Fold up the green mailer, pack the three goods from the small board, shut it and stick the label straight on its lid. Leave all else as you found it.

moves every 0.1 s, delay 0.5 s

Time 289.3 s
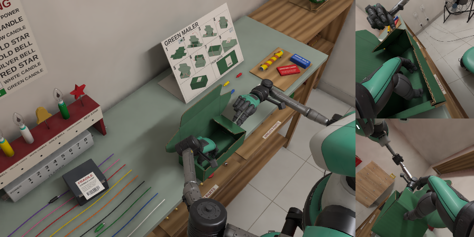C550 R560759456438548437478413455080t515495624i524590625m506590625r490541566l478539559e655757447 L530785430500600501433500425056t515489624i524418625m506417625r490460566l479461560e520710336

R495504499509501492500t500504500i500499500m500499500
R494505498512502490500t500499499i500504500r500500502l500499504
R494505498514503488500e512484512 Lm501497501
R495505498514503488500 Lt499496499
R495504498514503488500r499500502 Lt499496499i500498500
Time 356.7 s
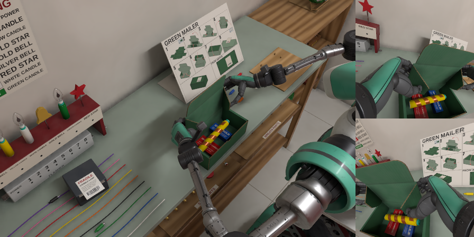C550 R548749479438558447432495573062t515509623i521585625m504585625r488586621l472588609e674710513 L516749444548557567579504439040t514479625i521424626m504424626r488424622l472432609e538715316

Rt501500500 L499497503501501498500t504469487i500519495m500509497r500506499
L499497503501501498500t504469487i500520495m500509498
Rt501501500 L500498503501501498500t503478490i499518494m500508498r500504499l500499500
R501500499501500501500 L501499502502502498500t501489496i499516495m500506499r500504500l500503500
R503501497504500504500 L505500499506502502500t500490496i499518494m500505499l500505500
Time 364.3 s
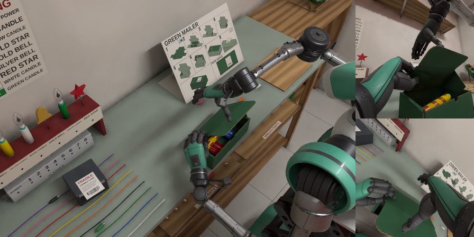C550 R532733447503600499421503562096t514473614i521621615m504622616r487622612l472615594e618689487 L527755437530528591544581461000t517453621i522438625m505440622r488442620l472439609e583769330

R506511495501500501500
R509516493502500502500
R510517492503500503500
R509518494503500503500t501499500e502503503
R507520495503500504500e501503502
R504519497504500505500t501499500
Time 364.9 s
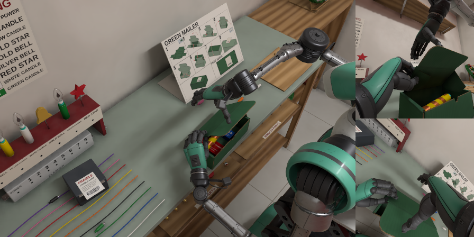C550 R532734446502600499421502562096t514473614i521621615m504622616r487622612l472615594e618690487 L527755437530528591544581461000t517453621i522438625m505440622r488442619l472439609e583769330

R501518499506500508500 Lt498480490i499518492m500507497
R499515501508500510500
R498514502509500512500t499501500 Lt500477489i498513494m500506498
R496511503510500512500 Lt502476488
R495509504509500511500 Lt503473488m501507497l500502500
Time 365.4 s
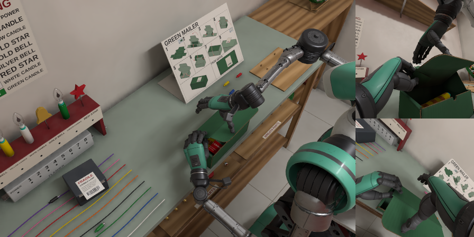C550 R536742443497600503421496562096t516472614i521621615m504622616r487622612l472615594e618692488 L527756437530528591544581461000t515456622i521441624m505441621r488441619l472439609e584769330

R494506506509500511500 Lt506473488r500507497
R493505507509500511500e497499496 Li500509496
R492503507509500511500e497498496 Lt509471486
R491502508509500511500t500501500e496500495 Lt511470486i500505498
R493502507507501509500e496500495 L501499499500500499500t513469486
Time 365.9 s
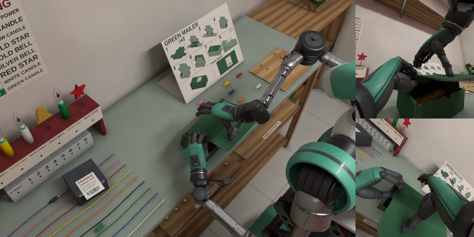C550 R535749444481597515424476560096t516472614i521621615m504622616r487622612l472615594e617694487 L527756437530528591544581461000t510459623i520447622m504442621r488439620l472439609e583769330

R495502505505501506500e498501498 Lt515469486i500503499r501509496
Rt504501501e498502498 Lt516469486
L503498499t517469486i500502499
Rt506502501 Lr501508497
R497500502t504504503i500498502m500496503r500497502l500497503 Lt518468485m499506498
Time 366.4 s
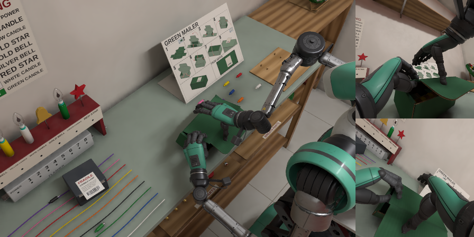C550 R531750447464589528429454554096t513472613i521621615m504622616r487622612l472615594e616693485 L527756437529528592544581461000t505461623i520451621m505443621r487436620l472441609e584770330

R498496502t503509506i500492506m500490507r500491506l500492507 Lt519468485r500508497
R498492502t502512508i500489508m500487508r500488508l500489508 Li500502499
R499490501i500487508m500486507r500488507l500490507 Lt520468484m500507497r500507497
R499490501t504511506i500486506m500486504r500488505l500490506
R499490501t505513506i500485503m500487501r500488502l500492504 Li500504499m500508497
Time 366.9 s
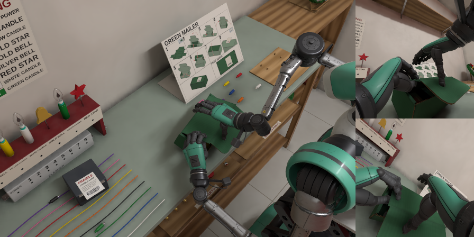C550 R531750447462588530430452553096t513473614i521620615m504622616r487622612l472615594e616693485 L526756437528528592544581462000t505460623i520451621m506443621r488436620l472441609e584770330

R500490501t505517507i500489502m500488500r500490501l500493504 Lt519469484i500505498r500505498l498500500
R501489500t504520506i500490500m500489499r500488500l500491504 Li500506498l500501500
R501488500500500501500i500489500m500488500r500488500e502492500
R504485498498500498500t502511502i500489500m500488500r500488500l500489502
R507483496496500495500t501507501i500489500m500488501r500488500l500494501 Li499509496r500502500l501500500
